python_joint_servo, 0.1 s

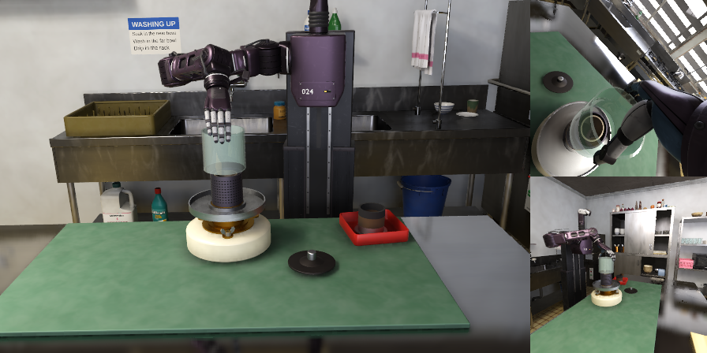R joints 79 62 -70 113 68 -71 37, 515 -212 313, -1 1 -100, 97 25 0, 81, tips 13 -19 99, 18 97 99, 3 97 101, -11 94 100, -24 90 84. Torso joints 751. Base. Camera 1669 64 601, -94 -14 -32, -14 99 -2
arm.servo_j([1.384, 1.087, -1.221, 1.966, 1.193, -1.243, 0.638])
arm.gripper.move(0.081)
arm.move_thumb(0.013, -0.019, 0.099)
arm.move_index(0.018, 0.097, 0.099)
arm.move_middle(0.003, 0.097, 0.101)
arm.move_ring(-0.011, 0.094, 0.100)
arm.move_little(-0.024, 0.090, 0.084)
torso.move(0.751)
base.move(0.000, 0.000, 0.000)

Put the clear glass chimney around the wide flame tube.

arm.servo_j([1.373, 1.091, -1.223, 1.973, 1.180, -1.232, 0.644])
arm.move_thumb(0.010, -0.007, 0.102)
arm.move_index(0.017, 0.086, 0.103)
arm.move_middle(0.004, 0.087, 0.103)
arm.move_ring(-0.010, 0.085, 0.103)
